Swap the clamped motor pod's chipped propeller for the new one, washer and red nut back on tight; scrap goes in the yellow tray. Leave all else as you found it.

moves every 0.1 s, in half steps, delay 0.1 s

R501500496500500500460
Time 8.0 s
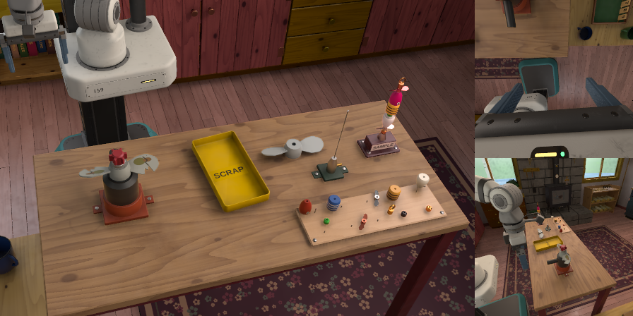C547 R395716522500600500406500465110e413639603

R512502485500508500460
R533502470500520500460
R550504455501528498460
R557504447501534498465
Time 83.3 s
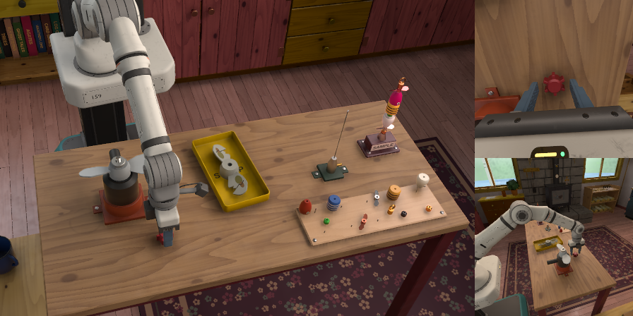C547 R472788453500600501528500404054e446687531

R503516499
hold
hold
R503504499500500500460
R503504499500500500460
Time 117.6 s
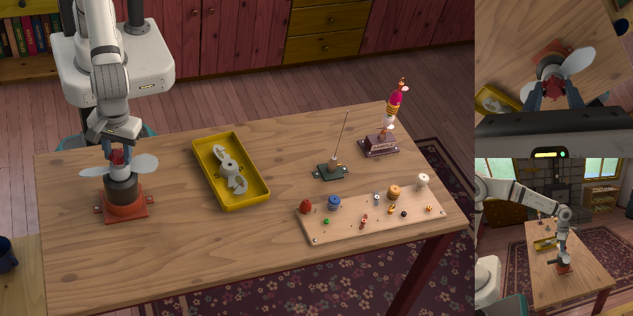C547 R444748479499600501412499547038e427653562

R503504497498612499500
R503504497498612499500
R503504497498610499500
R503504497498610499500
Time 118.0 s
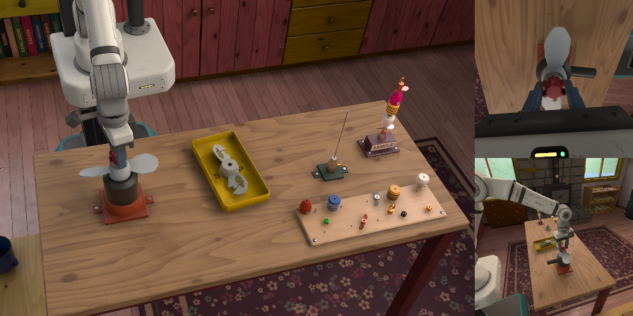C547 R444749479500600501474499596038e427653562

R503504497498608499500
R503504497498598499500
R503504497497586501500
R503504497497568501500
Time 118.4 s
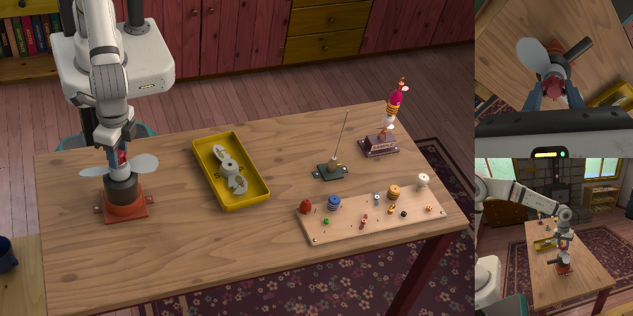C547 R444749479500600501546499589038e427653562

R503504497497550501500
R503504497497534501500
R503504497497524501500
hold
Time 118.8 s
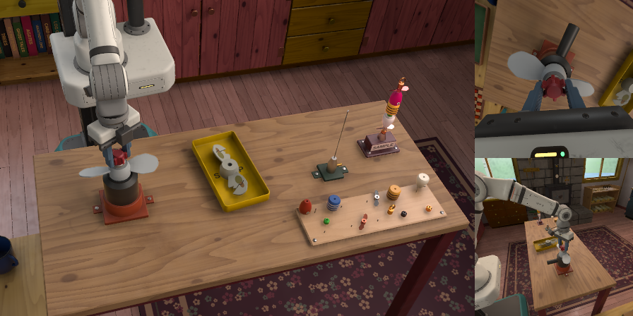C547 R444749479500600501572499570038e427652562

hold
R503504499500510500500
hold
hold
R503504499500510500522
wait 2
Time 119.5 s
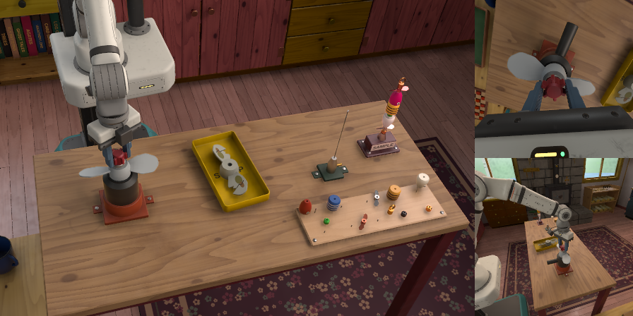C547 R444749479500600500573500569039e427652562

hold
hold
hold
R503500499
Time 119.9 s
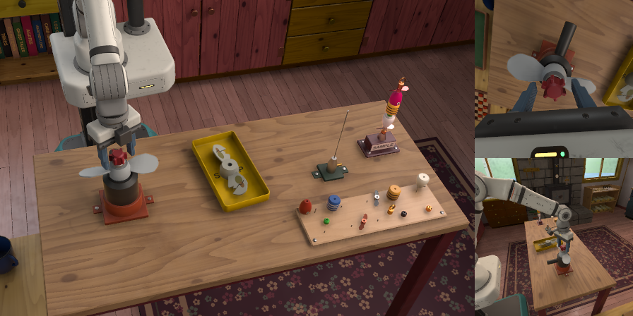C547 R444749479500600500575499566060e427652562

R503478499
R503452499
R504432500
R504426500
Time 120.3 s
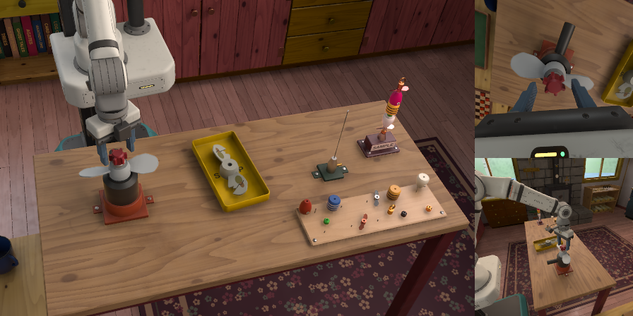C547 R444741479500600500576500566060e426651565

R503432499
R503448499
R503472499
hold
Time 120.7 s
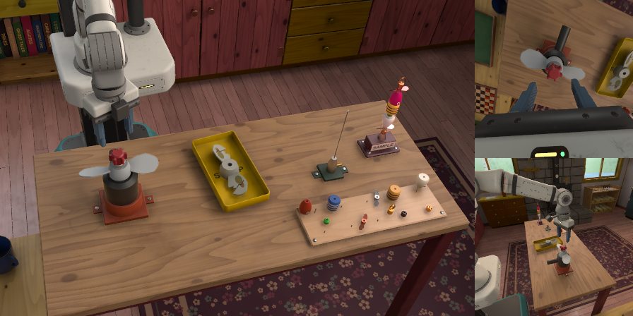C547 R444728479501600500576500566060e426649568

hold
hold
hold
hold
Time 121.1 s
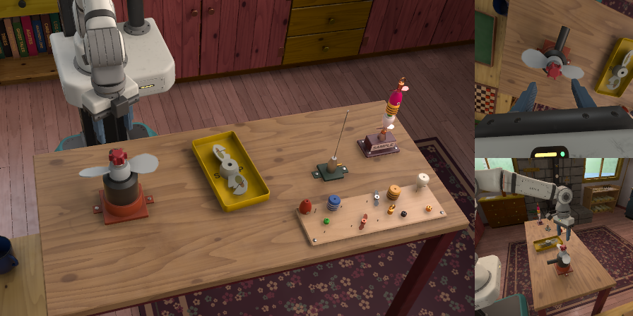C547 R444727479500600500576500566060e426649568

hold
hold
hold
hold
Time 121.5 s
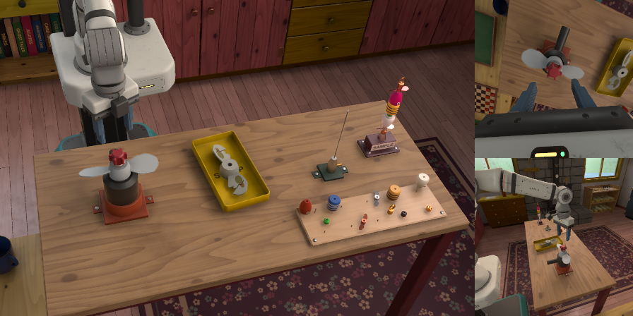C547 R444727479500600500576500566060e426649568

done
